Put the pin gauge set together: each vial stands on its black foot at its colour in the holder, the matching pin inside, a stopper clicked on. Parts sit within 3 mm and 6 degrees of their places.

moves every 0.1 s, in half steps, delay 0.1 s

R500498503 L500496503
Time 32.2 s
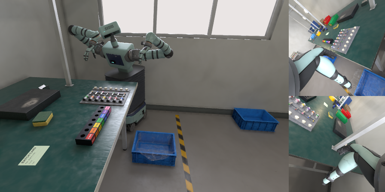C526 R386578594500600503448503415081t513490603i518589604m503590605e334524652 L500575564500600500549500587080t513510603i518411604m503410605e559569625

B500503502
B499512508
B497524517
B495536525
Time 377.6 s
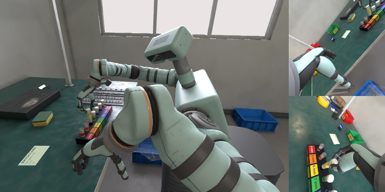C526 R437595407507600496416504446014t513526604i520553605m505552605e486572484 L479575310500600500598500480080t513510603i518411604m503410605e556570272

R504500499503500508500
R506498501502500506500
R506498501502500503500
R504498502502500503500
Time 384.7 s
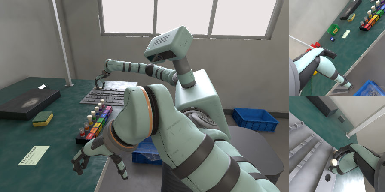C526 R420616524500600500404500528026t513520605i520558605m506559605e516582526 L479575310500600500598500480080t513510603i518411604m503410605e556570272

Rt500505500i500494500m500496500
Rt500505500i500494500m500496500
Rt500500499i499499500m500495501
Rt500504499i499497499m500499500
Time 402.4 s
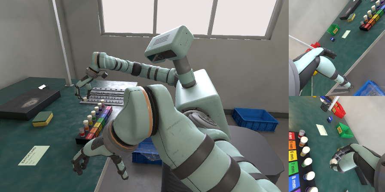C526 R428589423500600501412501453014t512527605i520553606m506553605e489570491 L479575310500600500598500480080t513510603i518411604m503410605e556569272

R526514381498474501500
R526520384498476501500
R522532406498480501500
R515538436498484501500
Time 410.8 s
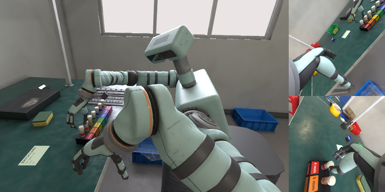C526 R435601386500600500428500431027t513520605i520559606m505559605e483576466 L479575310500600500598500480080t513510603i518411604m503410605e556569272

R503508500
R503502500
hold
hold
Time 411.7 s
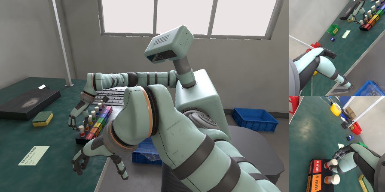C526 R435604386500600500428500431019t513523605i520554606m505555605e483579467 L479575310500600500598500480080t513510603i518411604m503410605e556569272

Rt500499500i499498500m500497500
Rt500506498i499497498m500498498
Rt501512497i498495498m500497498
Rt501516495i499494497m500495497
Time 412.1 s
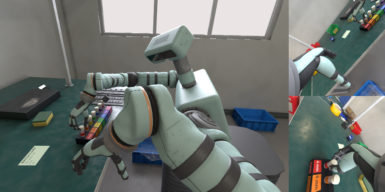C526 R435604386500600500428500431016t513523605i520551606m505552606e483578467 L479575310500600500598500480080t513510603i518411604m503410605e556569272

Ri499493498
Ri499492498m499494498
Rm499493498
R501494502i498492497
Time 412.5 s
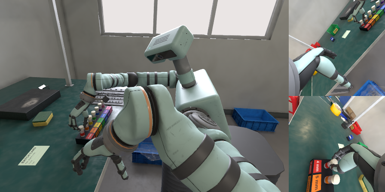C526 R435604386500600500428500431014t513526604i521551606m506553605e483579467 L479575310500600500598500480080t513510603i518411604m503410605e556569272

R502484503
R504474502
R503468500
R501466502
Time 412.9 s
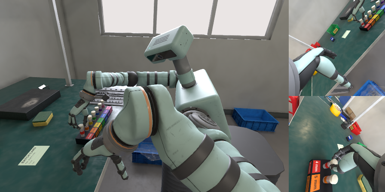C526 R435601386500600500428500431014t512525604i520551605m505552605e483577467 L479575310500600500598500480080t513510603i518411604m503410605e556569272

R502472503
R504478502
R503486500
hold
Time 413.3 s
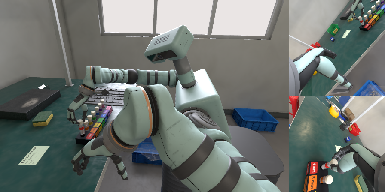C526 R435596386500600500428500431014t512525604i520551605m505552605e483573466 L479575310500600500598500480080t513510603i518411604m503410605e556569272

hold
hold
R504494502499500506500
R508490501500500513500
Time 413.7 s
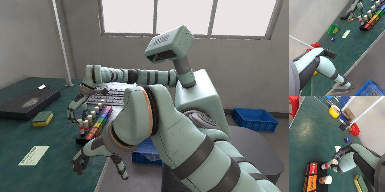C526 R435595386499600500428500431014t512525604i520551605m505552605e483573466 L479575310500600500598500480080t513510603i518411604m503410605e556569272

R510490500502500516500
R510490500504500515500
R507494500504500512500
R506496501503500508500
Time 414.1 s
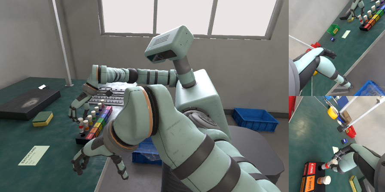C526 R436594386488599502429493430014t512525604i520551605m505552605e483573468 L479575310500600500598500480080t513510603i518411604m503410605e556569272

R504498499506500505500
R506498498509500506500
R506496495512500509500
R508498494514502509500
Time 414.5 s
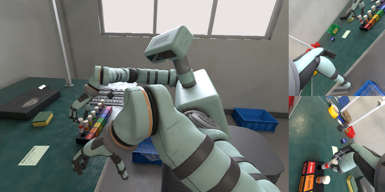C526 R437594385484598507429493430014t512525604i520551605m505552605e483572467 L479575310500600500598500480080t513510603i518411604m503410605e556569272

R506498495513502508500
R504498499507500510500
R510500507487498520500
R515498514475496526500
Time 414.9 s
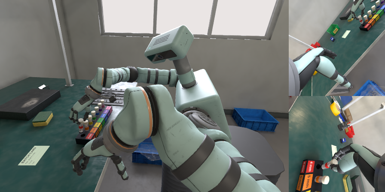C526 R437594385476596514429492430014t512525604i520551605m505552605e484570464 L479575309500600500598500480080t513510603i518411604m503410605e556569272

R505496506495498504500
R492496493517502480500
R501496494502500493500
R512498509482498516500
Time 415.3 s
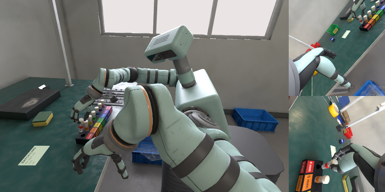C526 R437594385475596512429490430014t512525604i520551605m505552605e483571466 L479575310500600500598500480080t513510603i518411604m503410605e556569272

R504496509495500504500
R493494498516502481500
R499496496504500495500
R512498506482498516500e501524539
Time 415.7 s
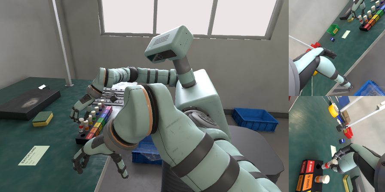C526 R437594385476597511429491430014t512525604i520551605m505552605e483571467 L479575310500600500598500480080t513510603i518411604m503410605e556569272

R505496506494500502500e500500510
R493494498516502481500
R500496497504500495500
R510498507485498516500
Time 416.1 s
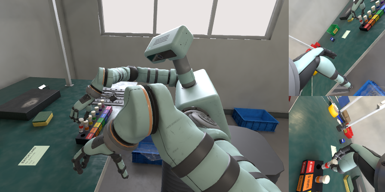C526 R437594385478597510429491430014t512525604i520551605m505552605e484569467 L479575310500600500598500480080t513510603i518411604m503410605e556569272

R503496508497500502500
R493494498514502482500
R500496497502500496500
R511498504484498515500
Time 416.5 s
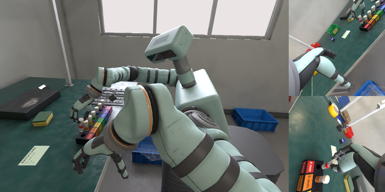C526 R437594385478597510429491430014t512525604i520551605m505552605e484569467 L479575310500600500598500480080t513510603i518411604m503410605e556569272

R505496506496500501500
R493494498517502480500
R493494490517502482500
hold
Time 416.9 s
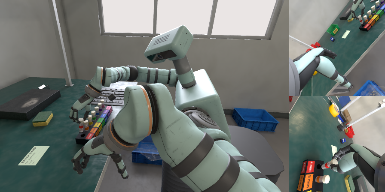C526 R437594385482598511428495430014t512525604i520551605m505552605e484569466 L479575310500600500598500480080t513510603i518411604m503410605e556569272

hold
R504496505500500500500
hold
hold
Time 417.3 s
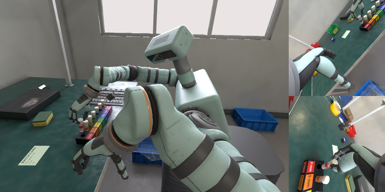C526 R437594385483598513428497430014t512525604i520551605m505552605e484568464 L479575310500600500598500480080t513510603i518411604m503410605e556569272

hold
hold
hold
R502496503498500501500
R504496505494498502500
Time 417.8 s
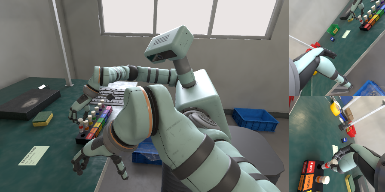C526 R437594385483598513428497430014t512525604i520551605m505552605e484567464 L479575310500600500598500480080t513510603i518411604m503410605e556569272

R504496505494498502500
R505498506491500504500
R510498510482498516500
R512498513475498524500
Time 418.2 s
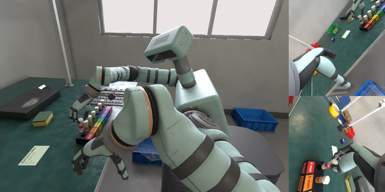C526 R437594385481598508429492430014t512525604i520551605m505552605e484569467 L479575310500600500598500480080t513510603i518411604m503410605e556569272

R504498505494500502500
R494496495516502481500
R500496497504500495500
R510496507484498515500
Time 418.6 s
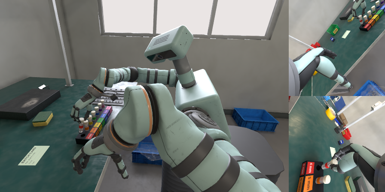C526 R437594386479598504429488430014t512525604i520551605m505552605e484571469 L479575310500600500598500480080t513510603i518411604m503410605e556569272

R505496506497500502500
R495496496515502484500
R500496497502500496500
R509496506485498514500e502520533
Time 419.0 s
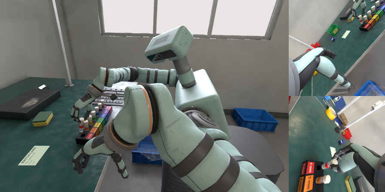C526 R437594386480598504429488431014t512525604i520551605m505552605e484570469 L479575310500600500598500480080t513510603i518411604m503410605e556569272

R504496505497500502500e500500507
R495496496514502485500e498474464
R500496497504500495500t501513496i499493498m500493496
R509496506487498512500
